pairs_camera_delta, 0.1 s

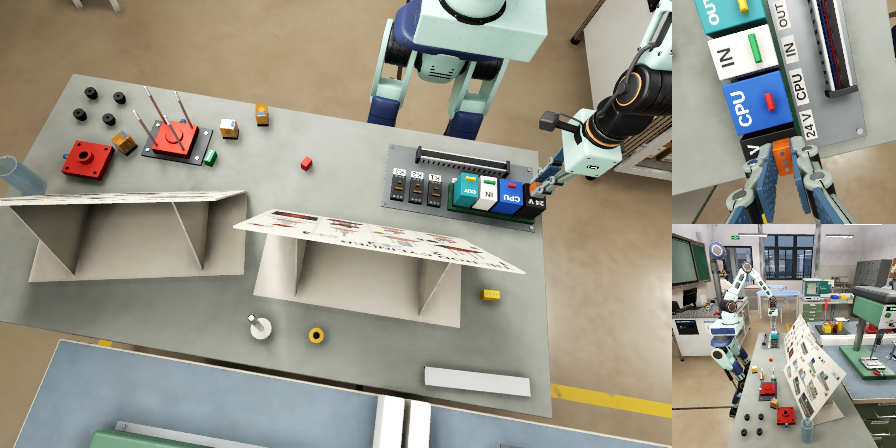R 425 -80 796, -6 38 92, 15 -91 38, 15. Base. Camera 778, 5 -39 -92

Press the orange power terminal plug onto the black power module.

position x=+0 y=-1 z=-2 rotation rx=-0.1 ry=+0.0 rz=+0.0 grip=-15 | base forward=+0 left=+0 turn_left=+0.0
